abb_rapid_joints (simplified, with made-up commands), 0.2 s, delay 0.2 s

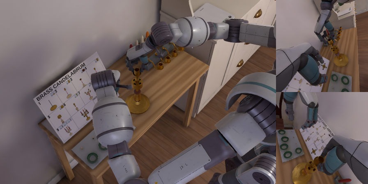R joints 64 23 -61 106 41 -78 30, 655 99 278, -1 0 -100, 79 61 -1, 11, tips 21 35 153, 24 77 154, 9 56 87. L joints 42 57 -26 112 77 -72 -15, 616 291 309, 0 -1 -100, -65 76 0, 44, tips 21 -26 153, 30 -90 154, 6 -90 154. Torso joints 549. Base. Camera -69 888 1485, 41 -45 -79, -75 -67 -1
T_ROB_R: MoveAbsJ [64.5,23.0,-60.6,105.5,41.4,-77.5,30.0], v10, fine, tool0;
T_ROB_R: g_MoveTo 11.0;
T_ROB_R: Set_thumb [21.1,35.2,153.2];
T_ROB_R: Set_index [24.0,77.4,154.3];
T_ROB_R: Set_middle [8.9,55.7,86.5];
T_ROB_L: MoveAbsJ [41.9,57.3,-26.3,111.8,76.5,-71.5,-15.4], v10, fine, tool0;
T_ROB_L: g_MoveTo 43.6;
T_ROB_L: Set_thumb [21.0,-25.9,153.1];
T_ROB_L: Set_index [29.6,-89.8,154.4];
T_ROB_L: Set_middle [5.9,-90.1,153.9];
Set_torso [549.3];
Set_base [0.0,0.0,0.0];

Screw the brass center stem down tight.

T_ROB_R: MoveAbsJ [64.5,22.9,-60.6,105.5,41.4,-77.6,30.0], v10, fine, tool0;
T_ROB_R: g_MoveTo 16.3;
T_ROB_R: Set_thumb [10.9,32.7,153.2];
T_ROB_R: Set_index [34.8,79.0,154.3];
T_ROB_R: Set_middle [8.9,55.7,86.2];
T_ROB_L: g_MoveTo 43.9;
T_ROB_L: Set_thumb [20.9,-26.0,153.1];
